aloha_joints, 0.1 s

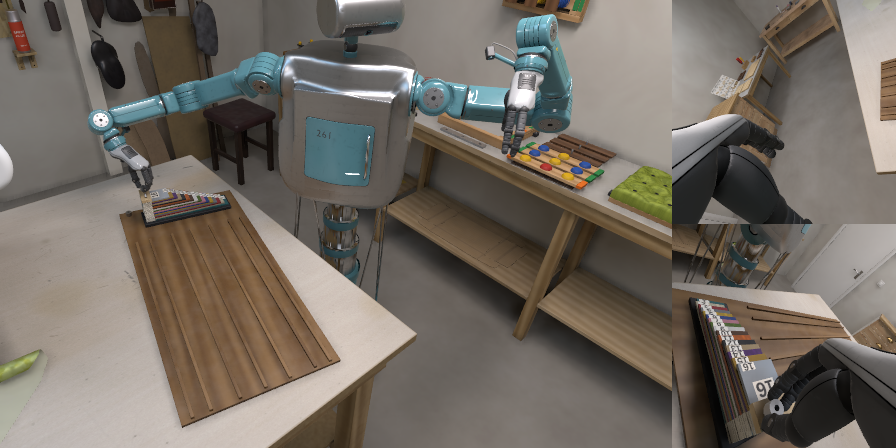R joints -24 62 38 65 99 -101 -113, 215 -604 129, 0 0 -100, 24 97 0, 13, tips 15 30 125, 24 58 126, 7 58 126. L joints 21 88 38 121 98 -106 32, 315 411 510, 0 0 -100, -100 0 0, 96, tips 15 12 123, 21 -106 124, 4 -106 125. Torso joints 381. Base. Camera 1312 241 937, -79 -15 -59, -23 97 5
[0.366, 1.540, 0.666, 2.119, 1.715, -1.850, 0.556, 1.00, 0.015, 0.012, 0.123, 0.021, -0.106, 0.124, 0.004, -0.106, 0.125, -0.417, 1.081, 0.658, 1.140, 1.724, -1.765, -1.973, 0.14, 0.015, 0.030, 0.125, 0.024, 0.058, 0.126, 0.007, 0.058, 0.126, 0.381, 0.000, 0.000, 0.000]

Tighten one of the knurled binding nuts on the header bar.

[0.366, 1.540, 0.666, 2.119, 1.715, -1.850, 0.556, 1.00, 0.015, 0.012, 0.123, 0.021, -0.106, 0.124, 0.004, -0.106, 0.125, -0.438, 1.056, 0.702, 1.159, 1.719, -1.740, -1.910, 0.00, 0.016, 0.039, 0.123, 0.023, 0.056, 0.124, 0.007, 0.055, 0.124, 0.381, 0.000, 0.000, 0.000]
